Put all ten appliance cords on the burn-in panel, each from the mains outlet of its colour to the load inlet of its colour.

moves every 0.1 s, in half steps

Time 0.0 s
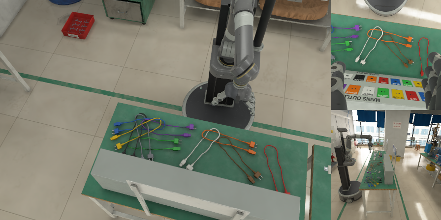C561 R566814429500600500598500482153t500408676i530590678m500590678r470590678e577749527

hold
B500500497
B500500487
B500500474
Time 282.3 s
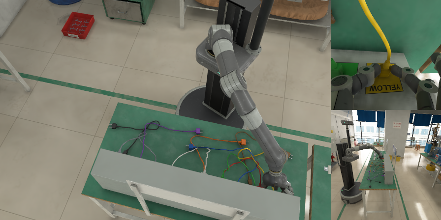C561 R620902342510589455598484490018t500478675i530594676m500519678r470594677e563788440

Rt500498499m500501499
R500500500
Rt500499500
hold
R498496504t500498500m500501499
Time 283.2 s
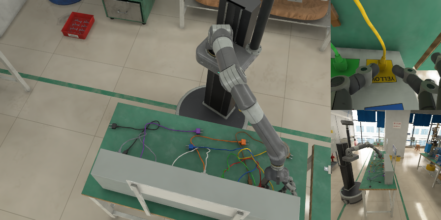C561 R621892348511589455598484491025t500475674i530596675m500522677r470596676e561778444

R509402525t500490502i500520488m500511501r500521487
R503396508t500490501i500518488r500518487
R496394498i500513491m500506500r500512491
R491396501502502501500t500496500i500508494r500509493
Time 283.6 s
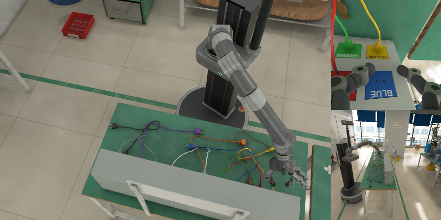C561 R622870351510589455598484491044t500466676i530620661m500533678r470619662e558764450

R476404511502518501500i500504496
R457418525502534501500
R435448540500540500500i500502498r500501499e492438544
R417476547500542500500e486444544
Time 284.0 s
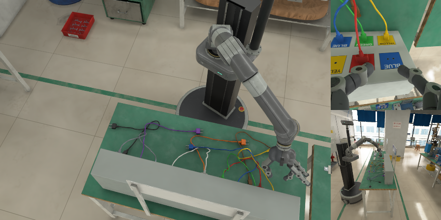C561 R613853356501589454594484471047t500464676i530620661m500534678r470624657e557751459

R407492550502544501500e491452542
R409498551501544503500e494458541
R411500551501542503500r500502498
R409502551501542503500
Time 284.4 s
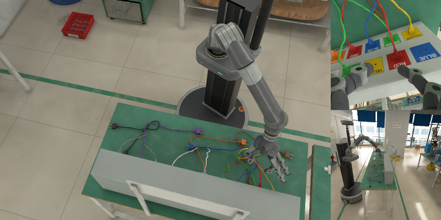C561 R592852367486589456580484442047t500464676i530623659m500534678r470623658e554741469

R407502550501544503500
R409500551502544501500
R409500551502542501500
R409500551501542503500
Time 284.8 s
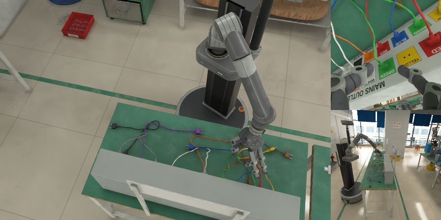C561 R571852378472589463557484419047t500464676i530623659m500534678r470623659e553734476

R409500551501542503500
R409500551502542501500
R411502551502542501500
R416510555502542501500
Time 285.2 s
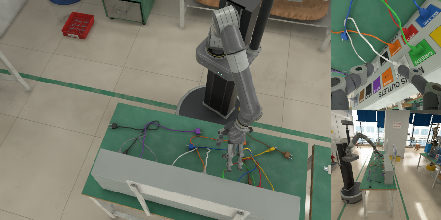C561 R551852390462589474528485405047t500464676i530623659m500534678r470623659e551731481

R430526562501540503500e487498505
R448548567501536503500
R471570564502524501500
R493584558502512501500
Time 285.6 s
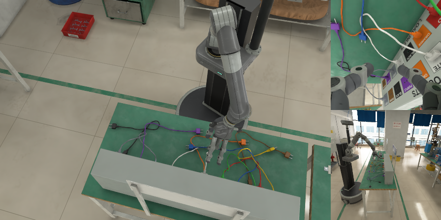C561 R539862404456589485503485401047t500464676i530623659m500534678r470623659e549731481

R509590551
R514592549
R514592549
R513592547
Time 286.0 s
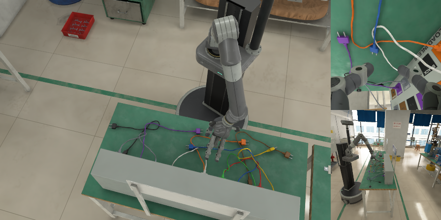C561 R541883415455588487501486401047t500464676i530623659m500534678r470623659e551738472

R510596537
R506598526e508560440
R486588522e496558448
R460572518
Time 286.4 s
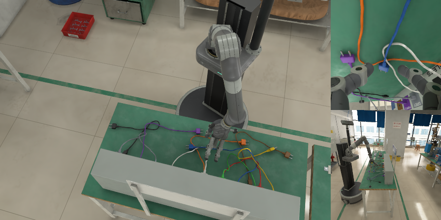C561 R541904422455588487501486401047t500464676i530623659m500534678r470623659e553750460

R437540499
R424514479
R437500475
R459498483
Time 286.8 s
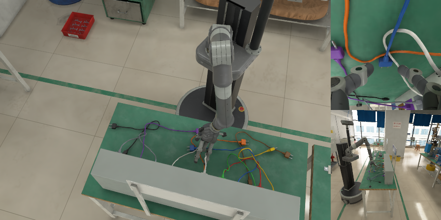C561 R527909419455588487501486401047t500464676i530623659m500534678r470623659e547754457

R481498490
hold
hold
hold
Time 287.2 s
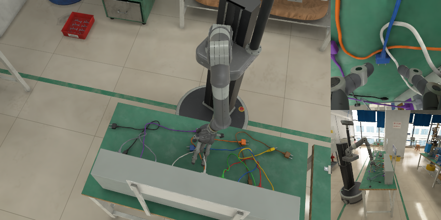C561 R524909418455588487501486401047t500464676i530623659m500534678r470623659e545754457

R494506500503494497500
R487514501509488493500
R480520500515484491500
R479522498517482492500i500503497
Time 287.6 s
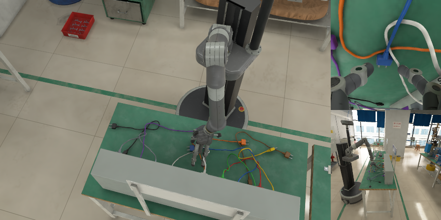C561 R521912418460591490511494401047t500464676i530623658m500534678r470623659e541756457

R485526500513486495500i500503497
R493530501508492497500i500504496
R504524500i500504496
R515514500i500504496
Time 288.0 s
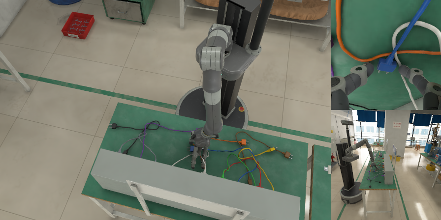C561 R521917417463593492516498401049t500464676i530625656m500536678r470623659e538760455

R514506502m500498500
Ri500502497m500497500
hold
Rm500497500
R503504503i500502496m500497500
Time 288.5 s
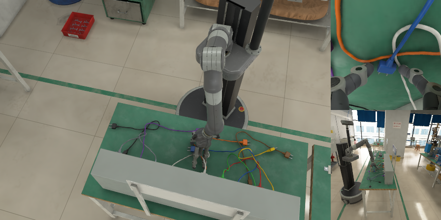C561 R522918417463593492515498401048t500464676i530625656m500536678r470623659e539760455

R509504499i500503496m500496500
R512504497i500503495
Rt500504500i500500499m500493499r500502498
Ri500499500
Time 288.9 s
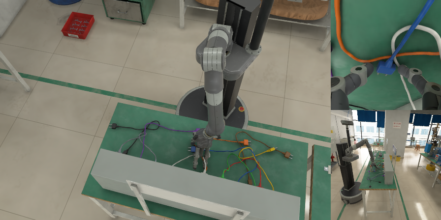C561 R523918416463592492515498401047t500464676i530625657m500534679r470623659e539761454

R506502502
Rt500505500m500494499
R505504504503498499500t500504500m500494500
Rt500504500
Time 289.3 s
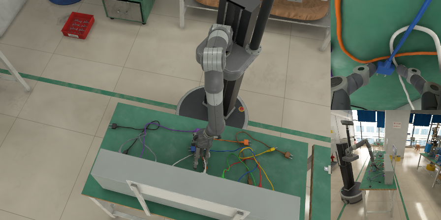C561 R523918416463593492515498401039t500469676i530622660m500531678r470622659e539761454

Rt500499500m500494500
Rm500493499
Rt500501500m500497499
Rt500510498i500502499m500484495r500501499
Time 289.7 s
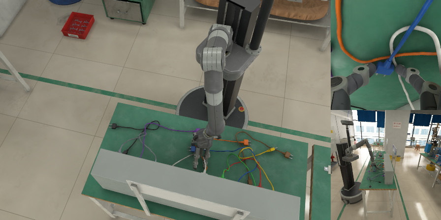C561 R523918416463593492515498401038t500468676i530621660m500529679r470622659e539761454

Rt500523492i500499501m500465485r500498502
Rt500535485i500495504m500449472r500495504
Rt500537483i500492506m500445467r500492506
Rr500492506
